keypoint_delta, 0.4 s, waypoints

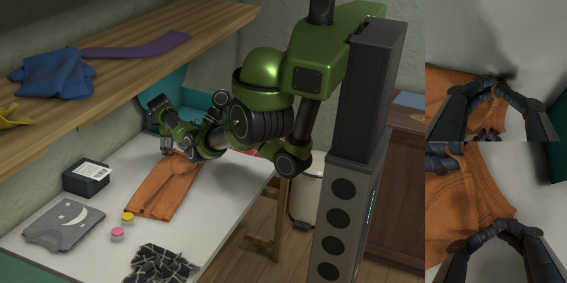R -12 1023 1671, -14 99 4, 63 6 77, 0, tips 0 -6 143, 12 7 145, -12 7 145. L -137 1022 1709, 5 100 -2, 20 1 98, 0, tips 0 5 142, 12 -9 145, -12 -8 145. Base. Camera 1040, 1 49 87, 100 -3 0

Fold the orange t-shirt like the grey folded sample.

R497476493502502505503501505t500505498i500495498m500495498 L497478493503499505503500505t500486493i500513494m500513494 B500500500
